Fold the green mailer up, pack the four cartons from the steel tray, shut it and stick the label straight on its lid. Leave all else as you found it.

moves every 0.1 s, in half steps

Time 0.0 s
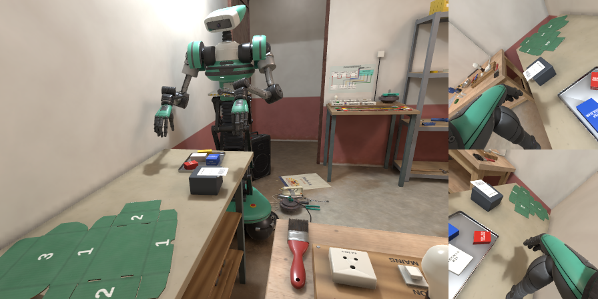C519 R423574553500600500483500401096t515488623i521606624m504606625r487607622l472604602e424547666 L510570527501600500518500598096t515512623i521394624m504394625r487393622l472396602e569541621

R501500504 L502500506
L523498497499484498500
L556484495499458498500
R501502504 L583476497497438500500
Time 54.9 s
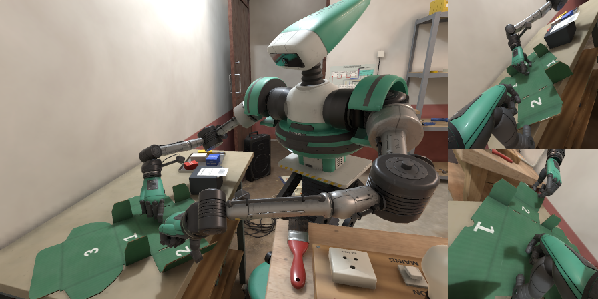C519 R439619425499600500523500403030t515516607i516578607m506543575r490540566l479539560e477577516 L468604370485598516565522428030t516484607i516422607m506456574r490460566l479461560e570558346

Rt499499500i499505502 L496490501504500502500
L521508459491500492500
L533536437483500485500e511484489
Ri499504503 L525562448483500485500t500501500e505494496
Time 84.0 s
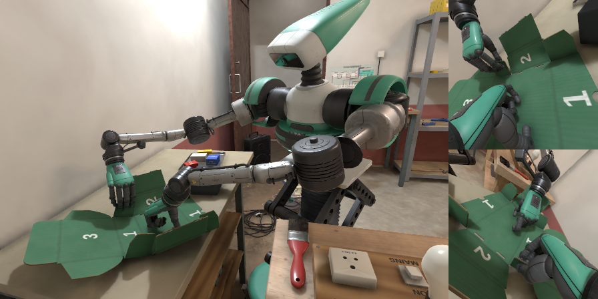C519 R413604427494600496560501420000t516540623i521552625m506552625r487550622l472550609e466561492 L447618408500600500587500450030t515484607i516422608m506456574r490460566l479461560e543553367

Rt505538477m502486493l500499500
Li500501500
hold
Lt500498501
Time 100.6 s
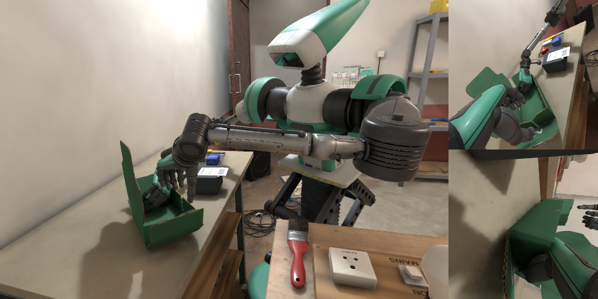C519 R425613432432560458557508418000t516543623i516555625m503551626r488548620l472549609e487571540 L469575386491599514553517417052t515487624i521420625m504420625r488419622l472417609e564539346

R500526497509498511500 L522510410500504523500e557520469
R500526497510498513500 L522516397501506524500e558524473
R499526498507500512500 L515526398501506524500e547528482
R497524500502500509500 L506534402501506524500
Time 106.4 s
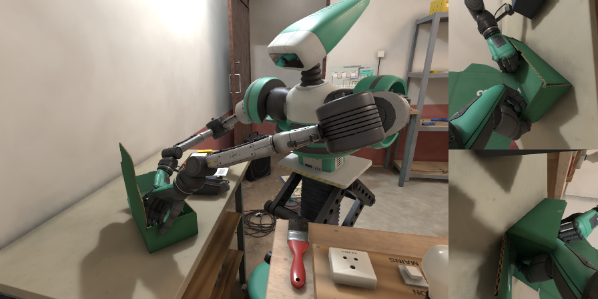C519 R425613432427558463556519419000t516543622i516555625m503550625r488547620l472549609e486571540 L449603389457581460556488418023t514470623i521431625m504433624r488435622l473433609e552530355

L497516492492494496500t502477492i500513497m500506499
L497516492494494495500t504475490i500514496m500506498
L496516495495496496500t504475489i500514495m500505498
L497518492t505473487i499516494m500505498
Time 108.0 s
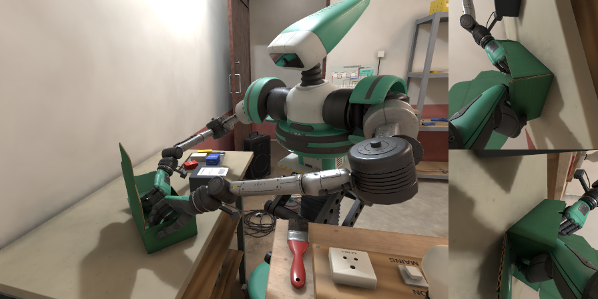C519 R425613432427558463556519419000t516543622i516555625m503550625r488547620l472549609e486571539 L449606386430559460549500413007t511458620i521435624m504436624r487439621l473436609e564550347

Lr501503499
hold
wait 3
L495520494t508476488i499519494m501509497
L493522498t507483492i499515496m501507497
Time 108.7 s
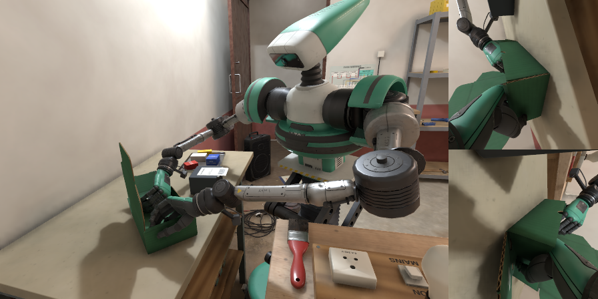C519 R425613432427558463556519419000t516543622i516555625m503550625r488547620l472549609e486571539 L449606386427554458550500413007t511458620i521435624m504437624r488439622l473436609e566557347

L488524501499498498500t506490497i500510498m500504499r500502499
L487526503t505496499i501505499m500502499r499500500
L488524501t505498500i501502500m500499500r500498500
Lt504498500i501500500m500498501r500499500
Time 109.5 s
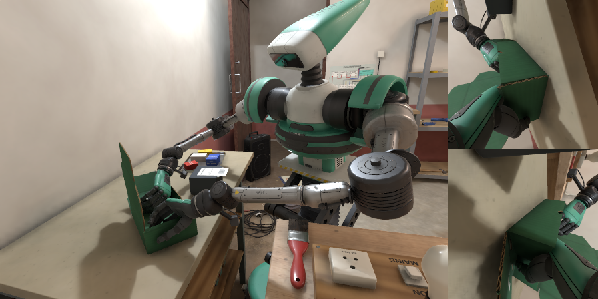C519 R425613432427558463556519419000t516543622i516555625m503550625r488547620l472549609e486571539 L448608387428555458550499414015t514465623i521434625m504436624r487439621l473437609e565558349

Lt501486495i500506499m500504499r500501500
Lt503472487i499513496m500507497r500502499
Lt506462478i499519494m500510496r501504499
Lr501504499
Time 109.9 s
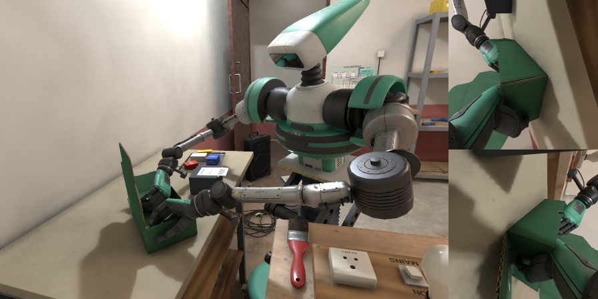C519 R425613432427558463556519419000t516543622i516555625m503550625r488547620l472549609e486571539 L448608386429555457551499414009t513462622i521437624m504439624r488441620l473438610e565557349

Lt506464479l500501500
Lm501509497
Lr500503499
hold
Lt505464479i499516494
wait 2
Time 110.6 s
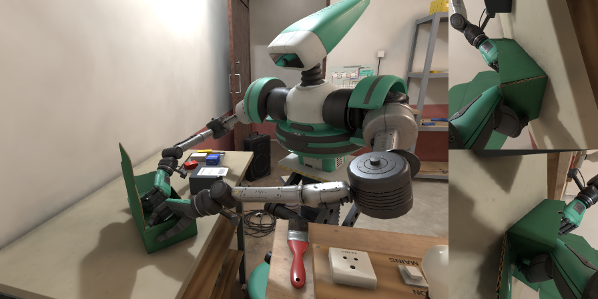C519 R425613432427558463556519419000t516543622i516555625m503550625r488547620l472549609e486571539 L448608386429556456552499414007t513462622i521438625m504440624r488442621l473439610e565557349

L494522502490502497500
L494532502480502493500
L494532502482502493500t508466481i499519492m500509496
hold
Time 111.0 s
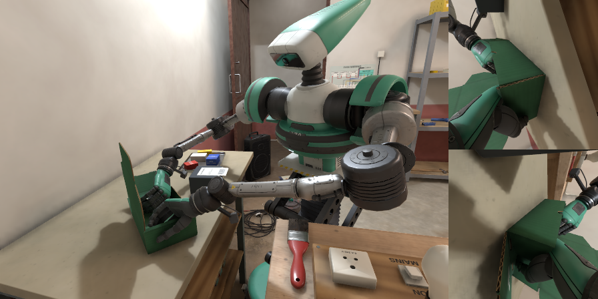C519 R425613432427558463556519419000t516543622i516555625m503550625r488547620l472549609e486571539 L448609386432556452552489415004t512461622i520441624m504442624r488443620l473439610e562554350

L494516502r500502500
L494504502
L494500502
Lr500503499
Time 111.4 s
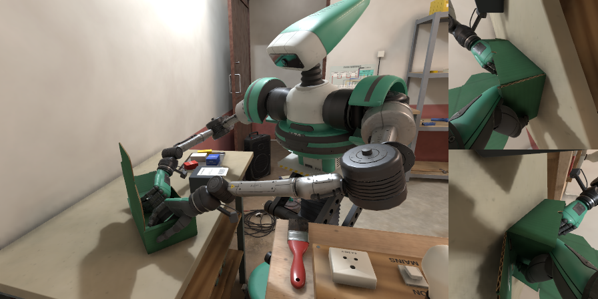C519 R425613432427558463556519419000t516543622i516555625m503550625r488547620l472549609e486571540 L448609386432555452551489415004t513461622i520441624m504442624r488443621l473439610e561553349

hold
hold
L495514504504502505500t505471485i501514494m500505497
L495526504509502508500t504475488i501511496m500504498r500502500
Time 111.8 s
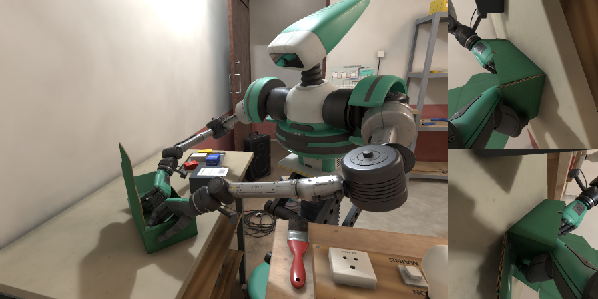C519 R425613432427558463556519419000t516543622i516555625m503550625r488547620l472549609e486571540 L448609386431555453551491415005t513461622i521441624m504442624r488444620l473439610e562554349

L495538504513502510500t504478490i500509496m500503498r500501500
L494548502512502509500t505479491i499508497m500503499
L496550501t506479492i500506498m500502499r500499500
L496548498499504506500t507480492
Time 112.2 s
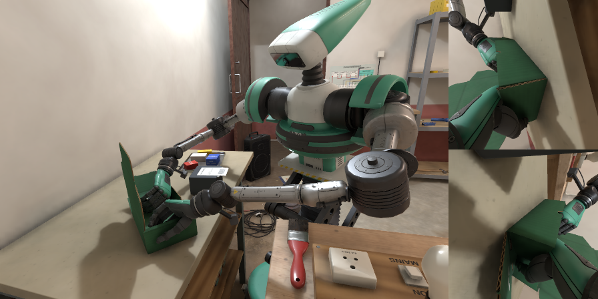C519 R425613432427558463556519419000t516543623i516555625m503550625r488547620l472549609e486571539 L448610387431558456553499415005t510464622i521445623m504444623r488443621l473439610e563558350

Lt507480493i500503499
Lr500501500
Lt508481493i500502499m501500500
hold
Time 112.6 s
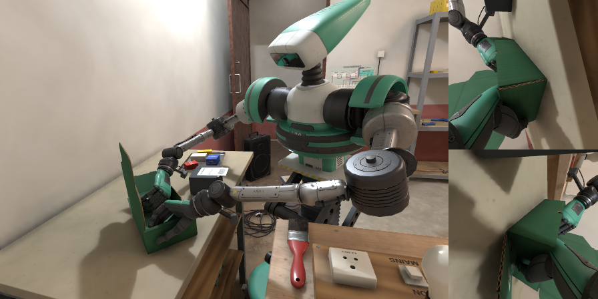C519 R425613432427558463556519419000t516543623i516555625m503550625r488547620l472549609e486571539 L448610387432559456553498415005t509465623i521445622m504444623r488444621l473439610e563557350

L493542498496506511500t508481493r500499500
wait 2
L496522495t504490497i500501500
L498504494t500499500i499500500r500501500
L500486493t500501500i500499500m500499500r500499500l500499500
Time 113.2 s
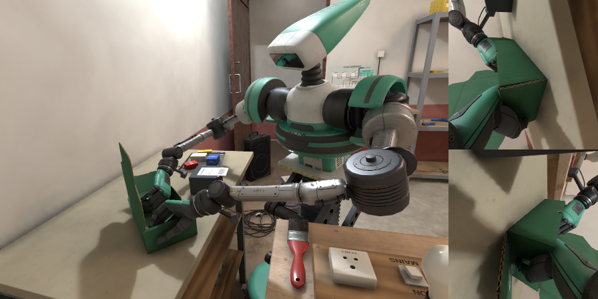C519 R425613432427558463556519419000t516543622i516555625m503550625r488547620l472549609e486571539 L448610387432559457553498415006t509465623i521444623m505443623r488443621l473439610e563557349

L501472492t500502500i500499500m500498500l500498500
L501474494t500502500i501499500m500498500r500497500l500497500
L499488496t500503500i500498500m500497500r500497500l500496500
Lt502507501i500492501m500493501r500490500l500491500
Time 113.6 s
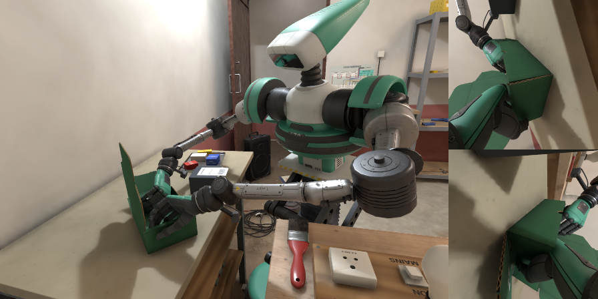C519 R425613432427558463556519419000t516543622i516555625m503550625r488547620l472549609e486571540 L449606386429555457551499414012t509467623i521440624m505440623r487440621l473437610e566556348

Lt504507501i500489501m499491501
Lt504506501i500489501m499493501
Lt503503501i500492501
Li500495501m500499501
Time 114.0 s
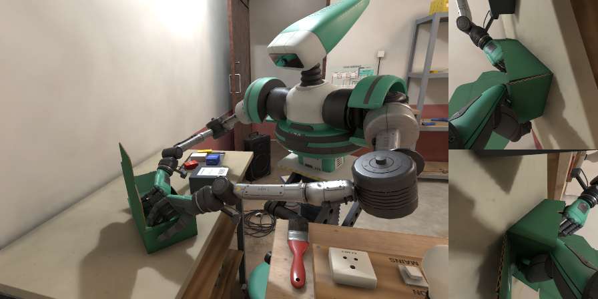C519 R425613432427558463556519419000t516543622i516555625m503550625r488547620l472549609e486571540 L449605386428554457551499414031t514475624i521426625m504431624r487431621l473429610e566557347

Lt501501500
hold
Lt501500500i500501500
Li500502500
L497506500i500503500
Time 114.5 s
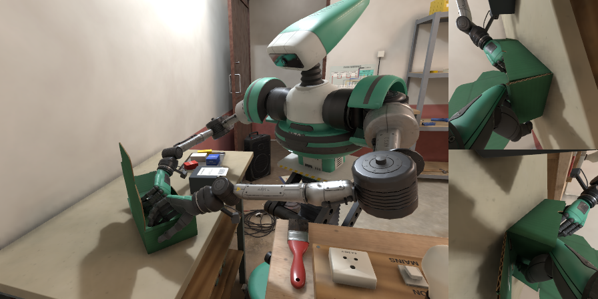C519 R425613432427558463556519419000t516543622i516555625m503550625r488547620l472549609e486571540 L449605386428554457551499414033t515475624i521424626m504431625r487431621l473429610e566557347

Li500504499
Li500504499
L498504497i500504499
hold
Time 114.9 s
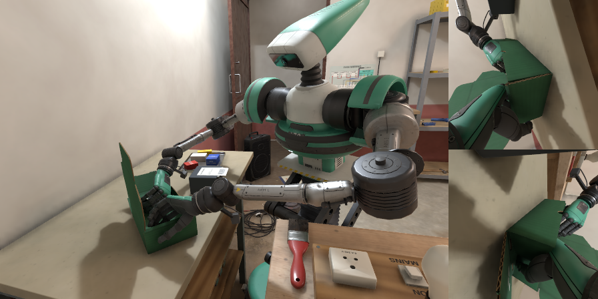C519 R425613432427558463556519419000t516543622i516555625m503550625r488547620l472549609e486571540 L449606386428554457551499414031t515475624i521427625m504431625r487431621l473429610e566557348

Li500504500
hold
L497504500t500495500i500499500m500505500r500504500l499504500
L494508499
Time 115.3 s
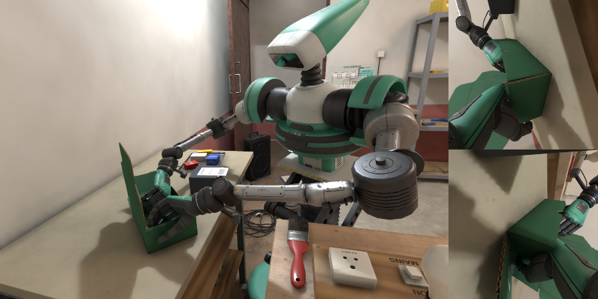C519 R425613432427558463556519419000t516543622i516555625m503550625r488547620l472549609e486571540 L449606386428554457551499414029t515474624i521428625m504432625r487432621l473429610e566557348

L494512499m500505500r500504500l500504500
L494514499t500496500m500500499r500504500l500506500
L494514499t500496500r500504500l500506500
Lm500499500r500504500l500506500
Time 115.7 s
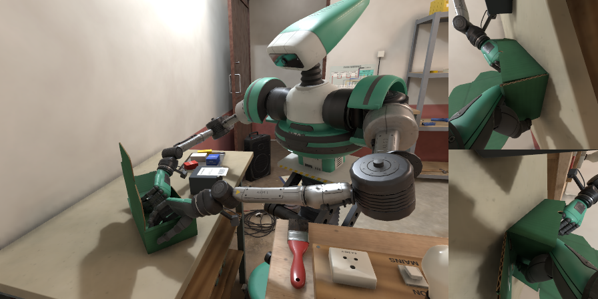C519 R425613432427558463556519419000t516543622i516555625m503550625r488547620l472549609e486571540 L448608386428554457551499414024t515468624i521426625m504433625r487437621l472436610e566558348

Lt500496500r500504500l500506499
Lt500496500r500504500l500506499
Lt500496500r500499500l500506500
Lt500496500l500505500
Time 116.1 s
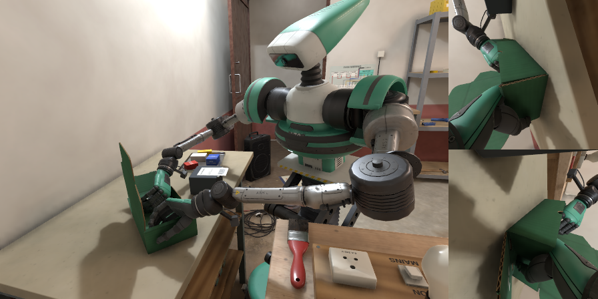C519 R425613432427558463556519419000t516543622i516555625m503550625r488547620l472549609e486571540 L448608386428554457551499414020t515465625i521426625m504432626r487439622l472444609e565558348

Lt501493498i500504500m500503499r500496500l500489500
Lt502477490i500513497m500508497
Lt505464479i499521494m501513495
Lt506462477i499519494m501512495r500500499
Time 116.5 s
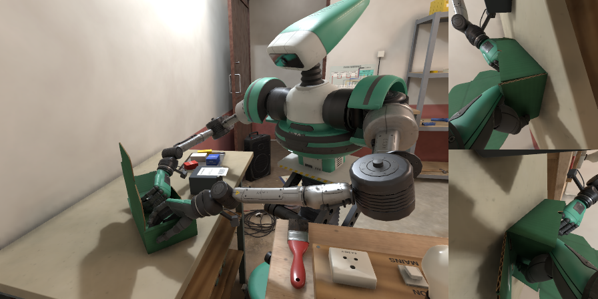C519 R425613432427558463556519419000t516543622i516555625m503550625r488547620l472549609e486571539 L448608385429555456552499414007t516458623i521436623m504437624r487435622l472434609e566558348

L495502504500502500500t505464478m501511496r501506498l500501500
L496502505i500510497l500502500
Lt505466479
hold
L495510506498504501500
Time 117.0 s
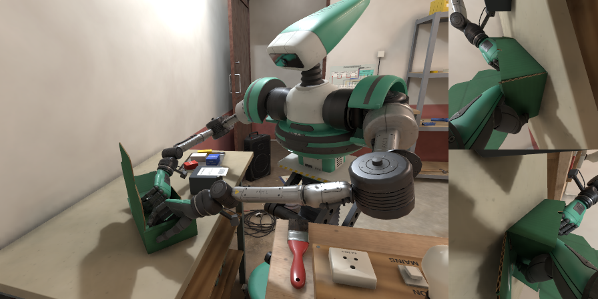C519 R425613432427558463556519419000t516543622i516555625m503550625r488547620l472549609e486571540 L448608385429555456552498415003t516457622i521439623m505438624r488438621l473435609e565557348

L495518506494504499500
L495526506493502498500
L495534506493502498500e492506509
L496542505493504498500i499512496m500508497r500504499e492510509
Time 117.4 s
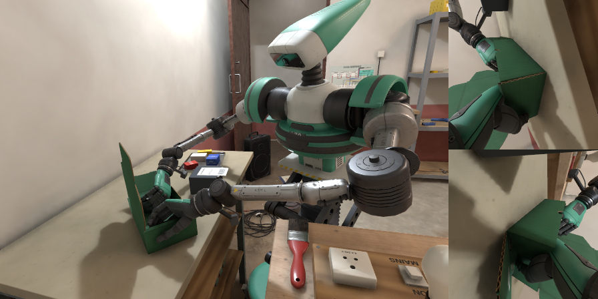C519 R425613432427558463556519419000t516543622i516555625m503550625r488547620l472549609e486571539 L448608385430555454552494415003t514457622i521439623m505439624r488439621l473435609e563556349

L496546505492504496500
L496548505
Lr500502500
hold
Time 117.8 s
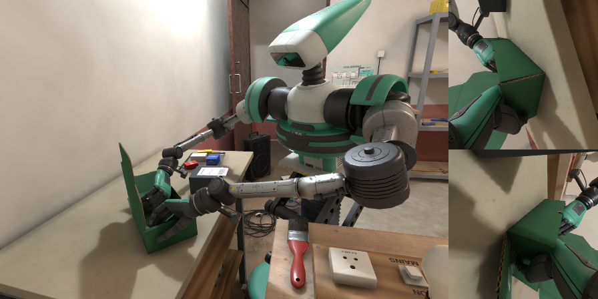C519 R425613432427558463556519419000t516543622i516555625m503550625r488547620l472549609e486571539 L448609386432556453552492415003t512458622i519439623m504439624r488440621l473435609e562553349

Lr500501500
Lr500499500
L494544505t508469483i501509497m500506497
L494548505t507473486i501507498m500505498
L492550506t507476488i501505498r500501500
L492552506t507477490i500504499m500504499
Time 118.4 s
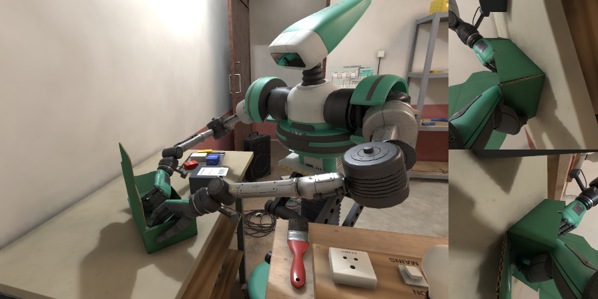C519 R425613432427558463556519419000t516543622i516555625m503550625r488547620l472549609e486571539 L448609386433558454552492415004t511458622i520439623m504439624r487439621l473435609e561553349

L492552506492504506500t507478491i500503499m500503499
Lt508478491r500499500
R492508499502500499500 L492506496502500499500t508478491i500501500
hold
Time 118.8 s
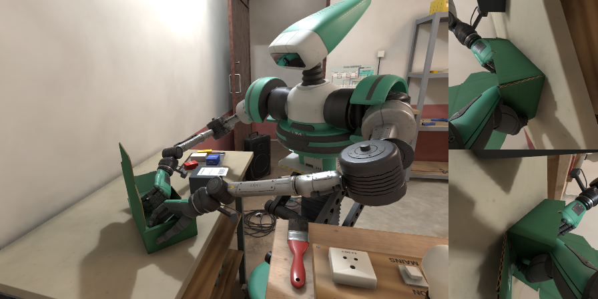C519 R425613432427558464556519419000t516543622i516555625m503550625r488547620l472549609e486571539 L449610386436561453552490415005t510459623i520439623m504440624r487439621l473435609e560551350

R493508498 L490508500t507478491i500504499m501504499r500502499l500502500
Li500507498m501507498
hold
Lt505481492i500506498
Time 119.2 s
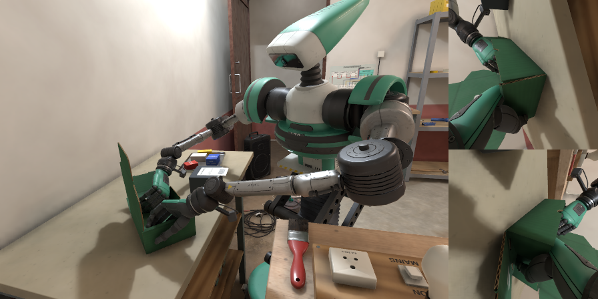C519 R424613432427558464556519419000t517543622i516556625m503550625r488547620l472549609e485571539 L447610386435560454552492415004t512458623i521438624m505439624r487439621l473437609e560551350

R502512499t504533480i503476489m502489493r500499499 L500514503t506471485i500511496m500509496
R502520499t504535479i503475488m502488493 L500524503t508464479i499515494m500511495r501503499
R502524499 L500532503t508464478
R502526499t503535478 L500542503t509463477m500510496r501504499
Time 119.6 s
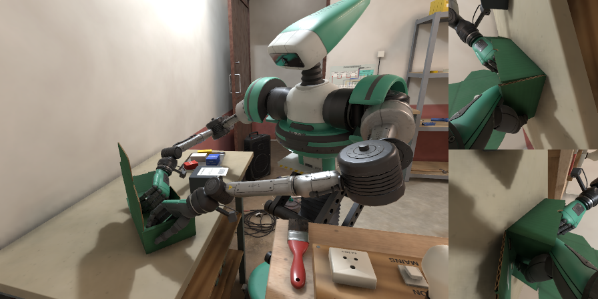C519 R423613432427557463555519419000t518543622i520556626m503550625r488546619l472549609e486571539 L447610386435560454553492415003t511458623i520439623m504439624r488440621l473437609e560552350

L500546503
L498546501t510462477
L498546501
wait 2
L498546501t511465480i501512496m501509497
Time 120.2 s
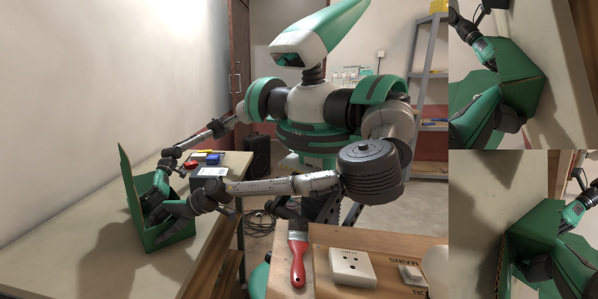C519 R423613432427557463555519419000t518543622i520556626m503549625r488546619l472549609e486572539 L448610386436561454553493416003t509458623i519439623m504440624r488440621l473437609e560552350

L498548501t509471486i501508498m501507498r500502500
Lt508479491i501504499m501505499r500501500
Lt508484494i501501500m500503499
Lt508486495i500499500m500502499
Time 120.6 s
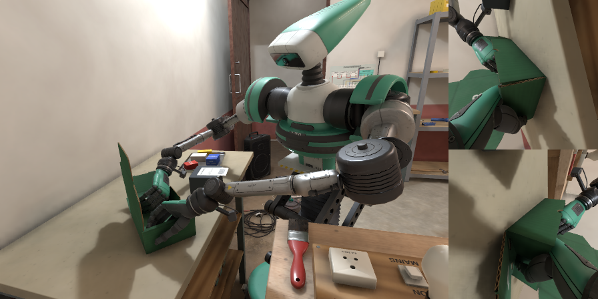C519 R423613432427557463555519419000t518543622i520556626m503549625r488546619l472549609e486572539 L448611386436562454553493416005t509460623i521439624m504440624r488440621l473437609e560552350

L497546500t507488496i500498500
Lt507489497i500497501m500501500
Lt506490497r500499500
Lt506491497
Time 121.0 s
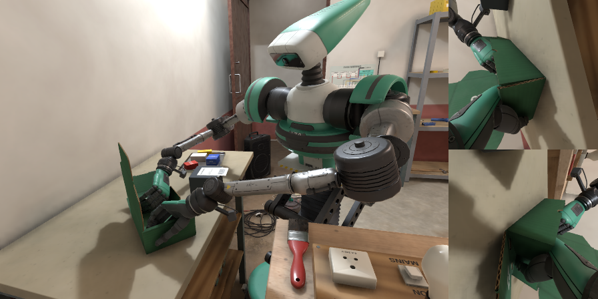C519 R424613432427557463555519419000t518543622i520556626m503549625r488546619l472549609e486572539 L447611387437562454553491416009t511462624i521436624m504440624r488440621l473437609e559551351

Lt505490497i500499500m501500500
Lt505491498i500499500
L498548497t505488497
L498560497i500501500m500501500
L499564496t504487496
